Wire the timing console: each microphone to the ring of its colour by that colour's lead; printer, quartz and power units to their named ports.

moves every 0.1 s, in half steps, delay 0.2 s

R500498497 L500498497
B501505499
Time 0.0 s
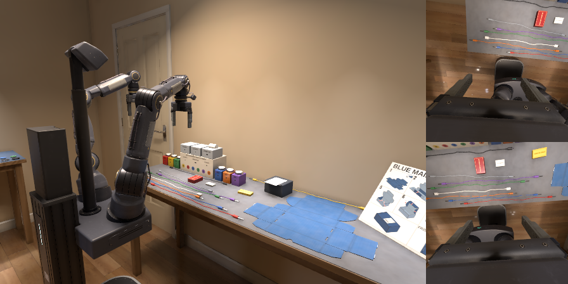C512 R457542568500600500577500437110e433506497 L382533614500600500577500437110e324507572

B503518498
R496500501 L496500501 B505534497
B506543496
B507543496
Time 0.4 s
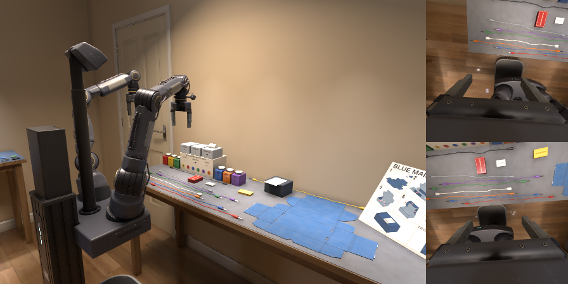C512 R455542571499600500577500436110e431506499 L380533616500600500577500436110e323507574

B505530497
B502514498
hold
hold
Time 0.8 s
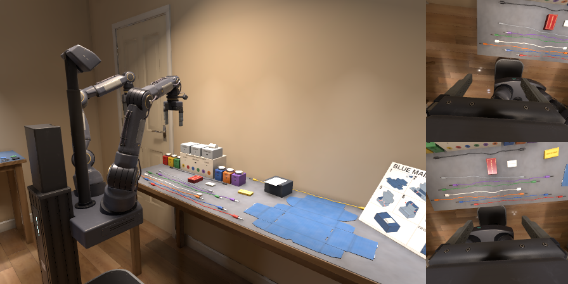C512 R443542583500600499577499436110e420506511 L369533630500600499577499436110e313507587

hold
hold
hold
hold
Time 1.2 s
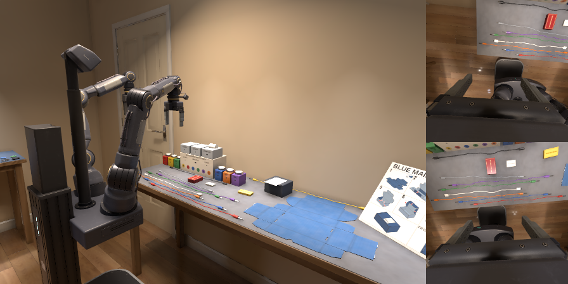C512 R444542582500600500576500435110e419506511 L370533628500600500576500435110e312507587

hold
hold
L500502503
L503512514503498497500
L506524528506496494500
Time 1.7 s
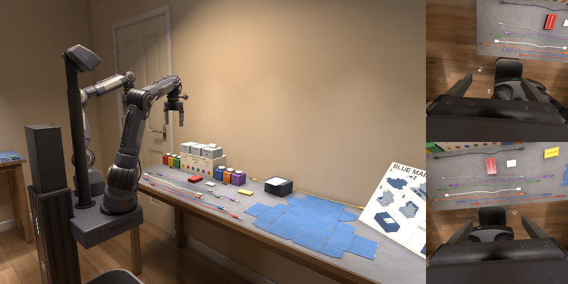C512 R444542582500600500576500435110e419506511 L370533629500600500576500435110e312507587

L508534544507496493500
L507544559508494491500e496506513
L505554569511494488500e492506517
L500560578514494488500e489506514
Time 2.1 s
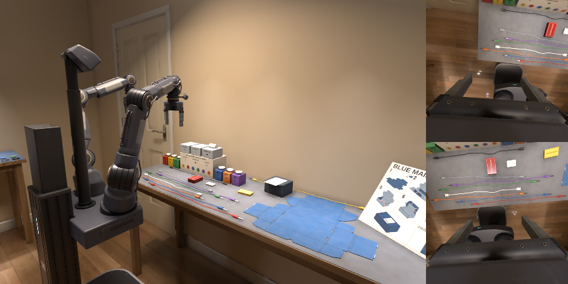C512 R444542582500600500576500435110e419506511 L371539636504600503578499437110e312507587

L494562581517494488500e489506512
L489564581517492488500e486506512
L484562577517492488500e485506510
L480560572517494488500e486506509
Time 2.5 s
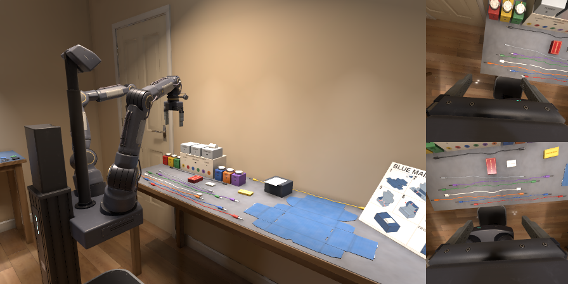C512 R444542582500600500576500435110e419506511 L371552653511598513581499441110e310509591

L477556567517494491500e487506507
L476548557515496493500e487506504
L477538544513496493500e489504503
L481528531511496494500e490502502
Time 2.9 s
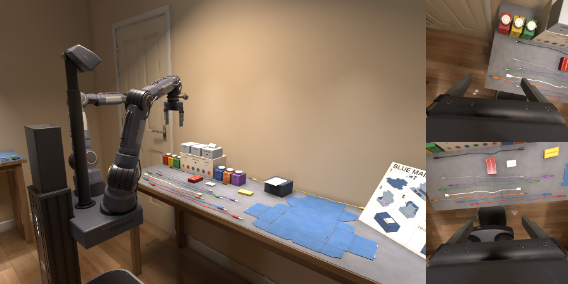C512 R444542582500600500576500435110e419506511 L367565668517595525584499445110e307510593

L486516520507498496500e493502502
L492508509504498499500
hold
L500498497
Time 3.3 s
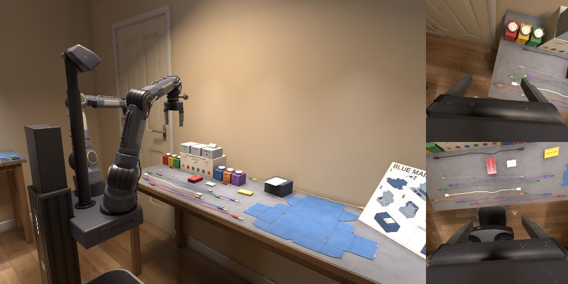C512 R444542582500600500576500435110e419506511 L363570675520593531585500447110e305510593

hold
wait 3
L501496496
L500496494
hold
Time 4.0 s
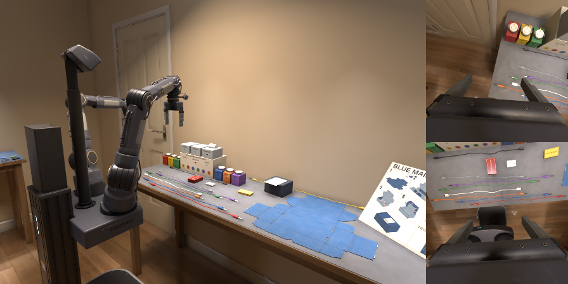C512 R444542582500600500576500435110e419506511 L363570675520593531585500447110e305511593

hold
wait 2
R504502499
R513506498
R524512495503502500500
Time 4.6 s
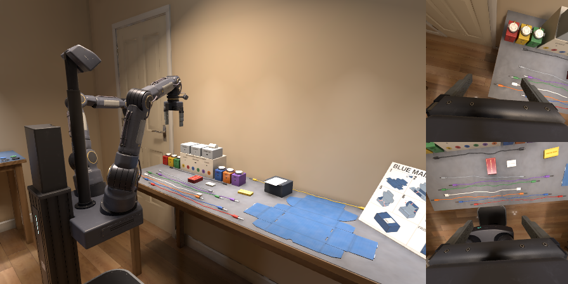C512 R444542582500600500576500435110e419506511 L363570674520593531585500447110e305510593

R535518495504504501500e521502490
R545524494507504501500e529504487
R554528491507504501500e529506484
R561532486508504500500e529508481
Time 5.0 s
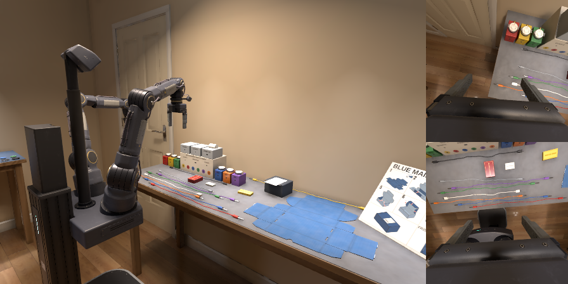C512 R450546582499600502575502434110e421506511 L363570674520593531585500447110e305510593

R568534485508504497500e532508478
R572536480510506496500e531508474
R573536476511506494500e529508470
R576538470511506494500e526508467
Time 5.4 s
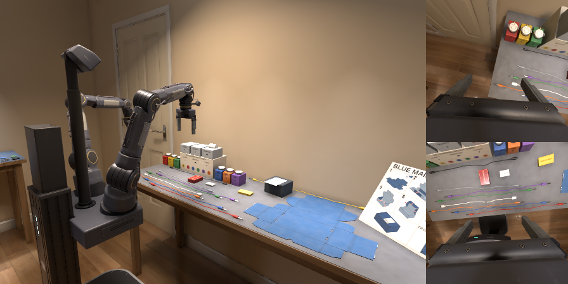C512 R463553580500600507573505432110e428507507 L363570674520593531585500447110e305510593

R576534468513506493500e525508466
R574534463511506491500e519508463
R570530459511506488500e515506462
R566526458510506487500e511506463
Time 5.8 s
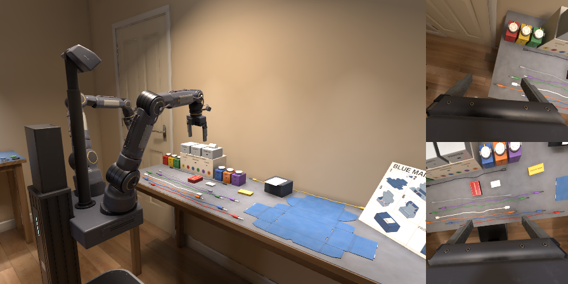C512 R479561574505599516570508429110e434509500 L363570674520593531585500447110e305510593

R560522458508506486500e506504465
R554520458507504487500e504504467
R547516460507504487500e500502472
R543514461505504486500e497502475
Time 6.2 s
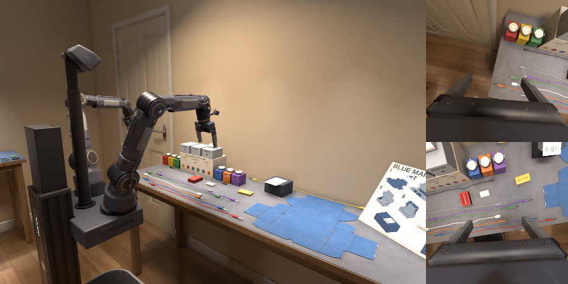C512 R493566565515597521568506427110e436510492 L363570674520593531585500447110e305510593

R536512465504502487500e495500479
R529508470503502489500e495500482
R522506474503502491500e497500486
R517504480501502493500
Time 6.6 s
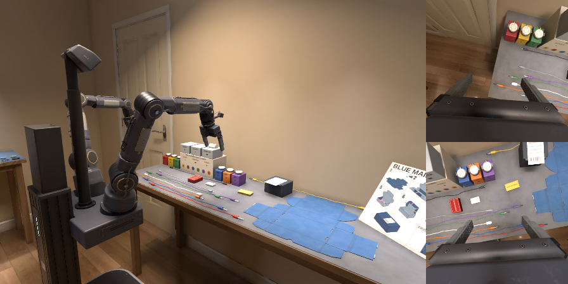C512 R502569558523594525567503426110e435511486 L363570674520593531585500447110e305510593

R510500487
R504500493500500497500
hold
R499498499
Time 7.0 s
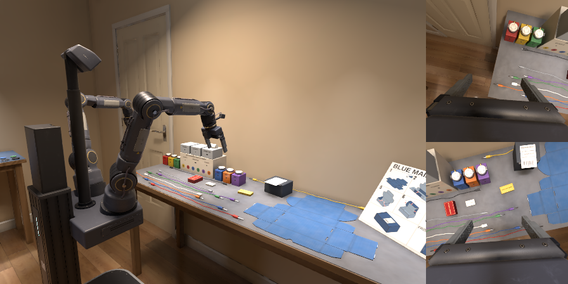C512 R505570555528593525566500425110e434510484 L363570674520593531585500447110e305510593

hold
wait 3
R497498497
hold
hold
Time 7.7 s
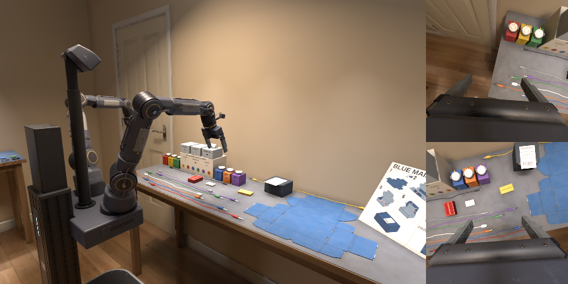C512 R505570555528593525567500425110e434510484 L363570674520593531585500447110e305510593

hold
R499502499 L499502499
R499512499e503516500 L499514499e499516501
R499530499e503534500 L499530499e499534501
R499544499e503546500 L499544499e500544500
R499554499e501546501 L499552499e500544500
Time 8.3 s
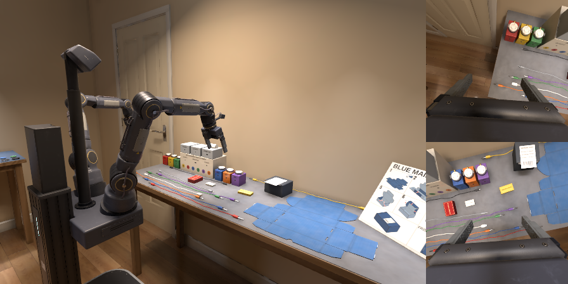C512 R505571555528593525567500425110e434511484 L363571674520593532585500447110e305511593

R499550499e501544501 L499550499e500544500
R499544499e500544500 L499546499e500544500
R499542496e500544500 L499542499e500544500
R499540496e500542500 L499540499e500542500
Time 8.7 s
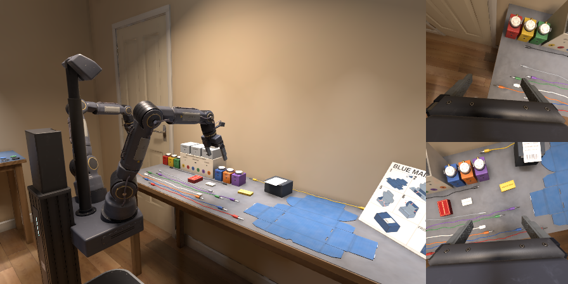C512 R505582555528593525567500425110e434520484 L363582674520593532585500447110e305520593

R499534499e500542500 L499532499e500542500
R499518499e501534501 L500518497e499534499
R499504499
L499498499
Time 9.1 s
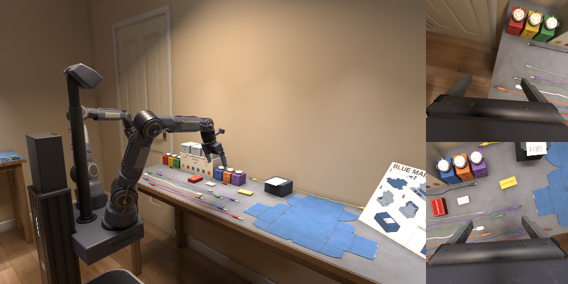C512 R505591554528593525567500425110e434530484 L363591674520593531585500447110e305530593

hold
hold
hold
hold
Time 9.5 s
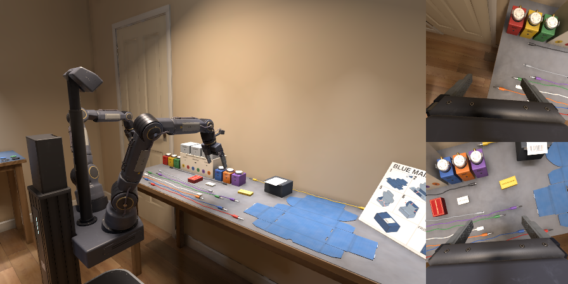C512 R505591554528593525567500425110e434532484 L363591674520593532585500447110e305532593

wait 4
L497500500
hold
hold
hold
R503508517501504499500 L520508502504498499500
R508520538503508494500 L543520508506492497500
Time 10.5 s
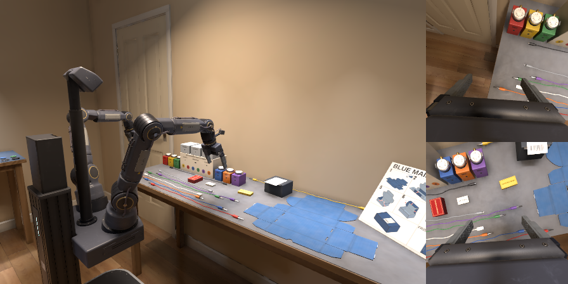C512 R505591554528593525567500425110e434532484 L363591675520593531585500447110e305532593

R514536563506512491500 L572536514510488496500
R517546578507516487500 L589546520513484496500
R518550587507520487500 L601550520514482494500
R520550592508520486500 L601548520514482494500
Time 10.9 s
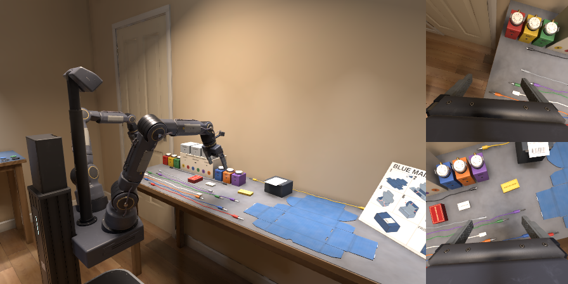C512 R507595562532591525562499422110e438533487 L371596676519591536587501451110e308533598

R521548590508520486500 L601548520515482493500
R520550589508518486473 L601548520515482493477
R520548589508518486500 L599548521514482494500
R518548587510520487460 L595546520515482495460
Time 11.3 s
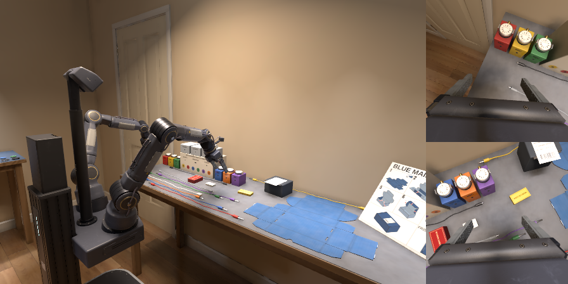C512 R511606581544586524550498414110e448538500 L393606681517586547593502463110e321538609

R517548580510520487460 L591548518514482494460
R515548565507516487460 L577548516514484494460
R511544541504512490468 L550546509511486494460e563534516
R505538515504510493500 L521542504508490497463
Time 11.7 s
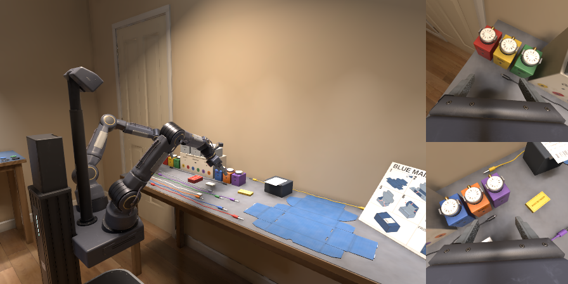C512 R516617599555581522538499407074e452545518 L413617685513581558597501476093e340544616

R499520501 L501524501
hold
R499498499 L499498499501500499500
hold
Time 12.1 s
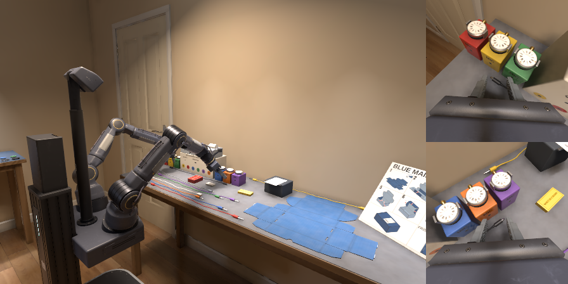C512 R517625605561577520531500405042e453548527 L420625687510577563599500483041e349549618

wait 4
L499498499500500500496
hold
hold
hold
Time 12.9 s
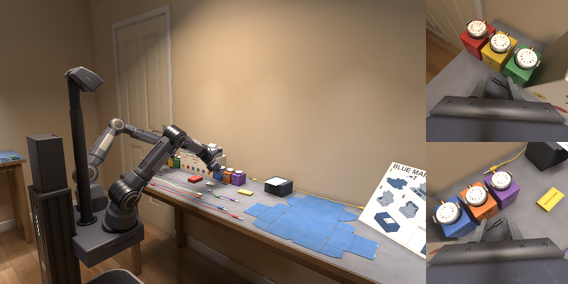C512 R517625605561577520531500405042e453548527 L420625687511576564599500483041e349549617

hold
hold
L499508501
L500526508500496500500
L499540513
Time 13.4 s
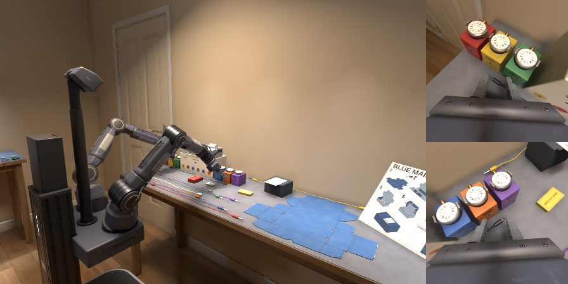C512 R517625605561577520531500405042e453548527 L420625687511576564599500483037e349549618

L499540510499496499500
L496530507499496499500
L497524503500494500500
L497516497500488500496
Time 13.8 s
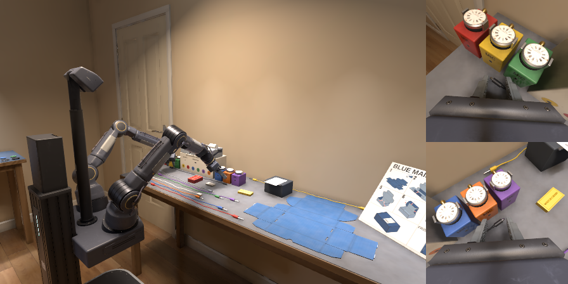C512 R517625605561577520531500405042e453548527 L420633689509577563599500486037e352553619

L497506492500478500500
L496498487500474500494
L496498487500478500500
L496500493500486500500
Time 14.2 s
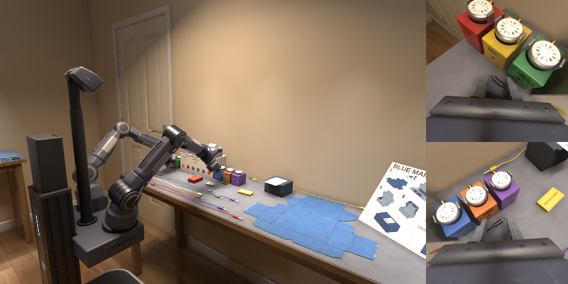C512 R517625605561577520531500405042e453548527 L420636689502577564600500497034e356555620

hold
hold
L499498499
L499498499500500500468
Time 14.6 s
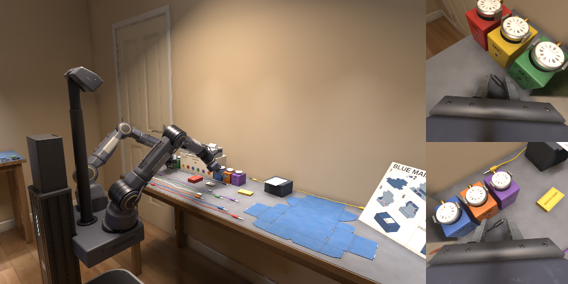C512 R517625605561577520531500405042e453548527 L420636688496577564600500506031e359555618

hold
L499498499
hold
hold
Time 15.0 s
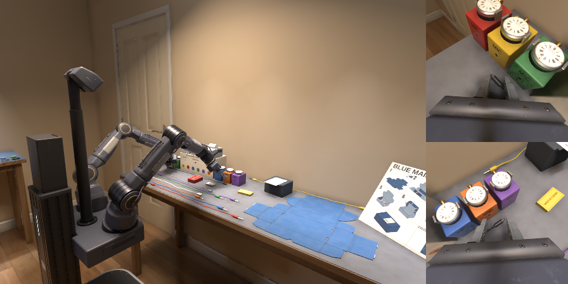C512 R517625605561577520531500405042e453548527 L420636688496577564600500506022e359555618

hold
hold
hold
L497490494
L498480487
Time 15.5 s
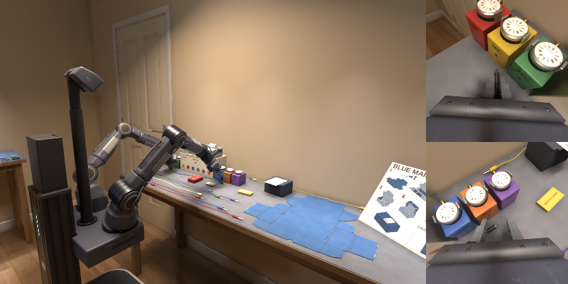C512 R517625605561577520531500405042e453548527 L420636688496577564600500506010e359555618

R499498499 L501474476
L501476467
L499484466
L498490473
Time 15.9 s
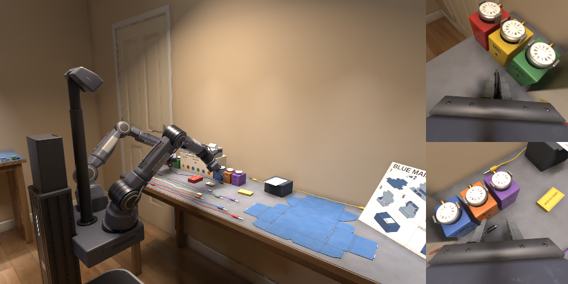C512 R517625605561577520531500405042e453548527 L420632684496577564600500506010e358553617

L500494483
hold
hold
hold
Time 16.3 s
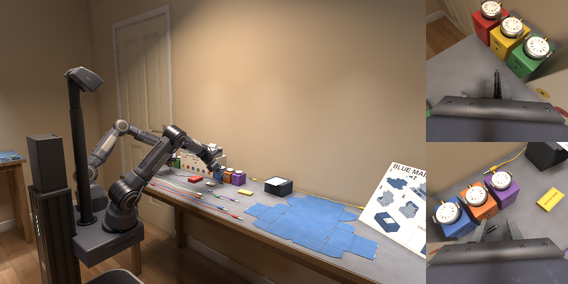C512 R517625605561577520531500405042e453548527 L420631680496577564600500506010e357550614

hold
hold
hold
R499498499500500500492
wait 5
R497498500500504500500
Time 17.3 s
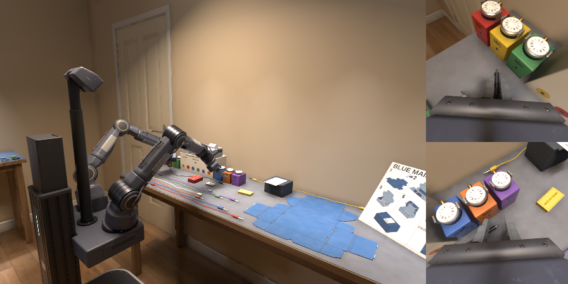C512 R517625605561577520531500405034e453548527 L420631680496577564600500506010e358550614

R493500502501510501500
R486502506500518503500
R482504507500526506500
R480504509499532507500e499522538
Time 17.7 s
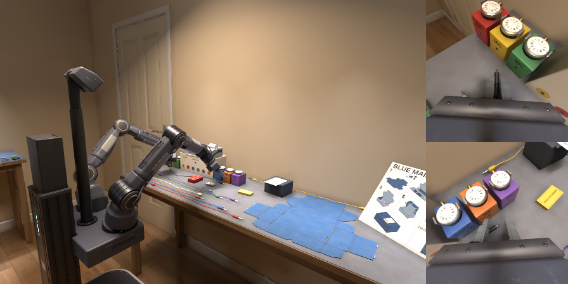C512 R516625605561577517527500404034e453549528 L420631680496577564600500506010e358550614

R479504510499534507500
R483510509499530507500
R489520509500526506500
R499528501499518504500
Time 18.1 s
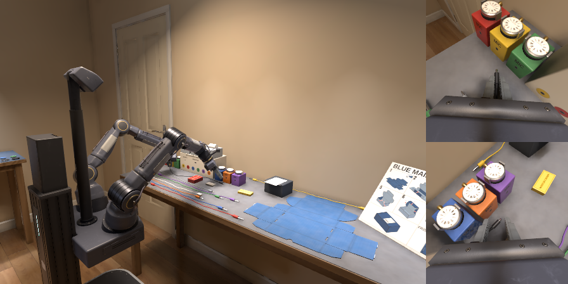C512 R513627608559580503504500400034e452552535 L420631680496577564600500506010e358550614

R504532501
R507530498
R506528497
R503520497
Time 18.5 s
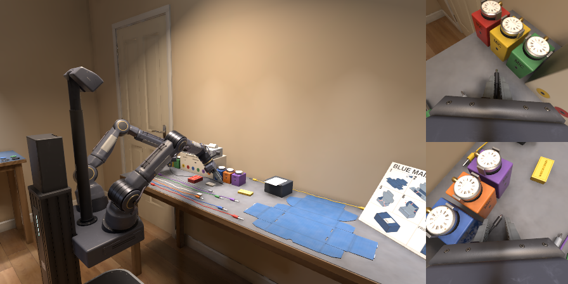C512 R513633608557582496494500400034e452557542 L420631680496577564600500506010e358550614

hold
hold
R499498499501500499466
hold
